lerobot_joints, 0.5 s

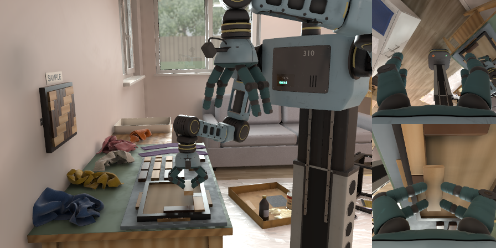R joints -1 10 -6 110 10 -108 49, 390 -239 59, -1 -1 -100, 77 -64 0, 20, tips 19 -18 108, 19 18 108, -19 18 108, -19 -18 108. L joints 104 19 -87 64 -82 102 -44, 560 109 396, 0 0 -100, 0 -100 0, 112, tips 19 66 131, 19 -66 131, -19 -66 131, -19 66 131. Torso joints 816. Camera 1074 537 491, -65 -74 -20, -75 66 -2
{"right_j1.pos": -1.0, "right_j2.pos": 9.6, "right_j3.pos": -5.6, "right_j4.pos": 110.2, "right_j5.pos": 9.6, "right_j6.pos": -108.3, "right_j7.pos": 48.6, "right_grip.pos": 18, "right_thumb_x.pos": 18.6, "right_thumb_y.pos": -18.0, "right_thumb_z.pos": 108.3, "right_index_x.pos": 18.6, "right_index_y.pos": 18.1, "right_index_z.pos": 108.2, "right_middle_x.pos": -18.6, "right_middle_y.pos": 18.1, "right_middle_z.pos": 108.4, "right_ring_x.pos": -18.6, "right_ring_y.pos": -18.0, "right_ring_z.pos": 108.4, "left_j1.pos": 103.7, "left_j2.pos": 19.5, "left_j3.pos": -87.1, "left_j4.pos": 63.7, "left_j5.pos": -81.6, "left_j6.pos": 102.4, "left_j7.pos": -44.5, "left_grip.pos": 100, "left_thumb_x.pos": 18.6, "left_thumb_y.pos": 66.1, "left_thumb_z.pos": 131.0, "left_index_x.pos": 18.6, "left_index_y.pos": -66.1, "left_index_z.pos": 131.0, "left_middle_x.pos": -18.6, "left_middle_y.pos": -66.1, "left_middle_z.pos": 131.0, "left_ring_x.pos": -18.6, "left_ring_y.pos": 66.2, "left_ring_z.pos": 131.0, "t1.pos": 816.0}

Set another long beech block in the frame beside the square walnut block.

{"right_j1.pos": 4.2, "right_j2.pos": 6.6, "right_j3.pos": -9.2, "right_j4.pos": 103.2, "right_j5.pos": 7.3, "right_j6.pos": -106.1, "right_j7.pos": 50.6, "right_grip.pos": 5, "right_thumb_x.pos": 18.5, "right_thumb_y.pos": -11.1, "right_thumb_z.pos": 104.3, "right_index_x.pos": 18.6, "right_index_y.pos": 8.6, "right_index_z.pos": 101.7, "right_middle_x.pos": -18.6, "right_middle_y.pos": 8.1, "right_middle_z.pos": 102.4, "right_ring_x.pos": -18.6, "right_ring_y.pos": -8.1, "right_ring_z.pos": 102.4, "left_j1.pos": 103.7, "left_j2.pos": 19.5, "left_j3.pos": -87.1, "left_j4.pos": 63.8, "left_j5.pos": -81.6, "left_j6.pos": 102.4, "left_j7.pos": -44.4, "left_grip.pos": 100, "left_thumb_x.pos": 18.6, "left_thumb_y.pos": 66.1, "left_thumb_z.pos": 131.0, "left_index_x.pos": 18.6, "left_index_y.pos": -66.1, "left_index_z.pos": 131.0, "left_middle_x.pos": -18.6, "left_middle_y.pos": -66.1, "left_middle_z.pos": 131.0, "left_ring_x.pos": -18.6, "left_ring_y.pos": 66.2, "left_ring_z.pos": 131.0, "t1.pos": 816.1}
